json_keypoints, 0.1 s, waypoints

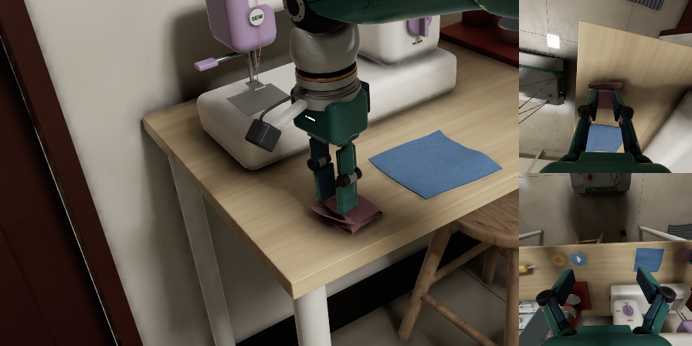R 550 24 989, 0 0 -100, 0 100 0, 96. L 636 379 793, 0 0 -100, 99 16 0, 24. Camera 134 689 1214, 77 -33 -54, -47 -87 -13
{"right": {"points": [550.2, 24.2, 1108.6, 550.0, -33.7, 988.6, 550.0, 82.2, 988.6]}, "left": {"points": [636.7, 379.3, 913.3, 658.1, 382.7, 793.3, 614.9, 375.9, 793.4]}}

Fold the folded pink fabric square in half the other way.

{"right": {"points": [549.8, 23.9, 1108.6, 549.7, -34.0, 988.6, 549.7, 82.0, 988.7]}, "left": {"points": [635.3, 387.5, 900.7, 656.6, 390.9, 780.7, 613.4, 384.1, 780.8]}}
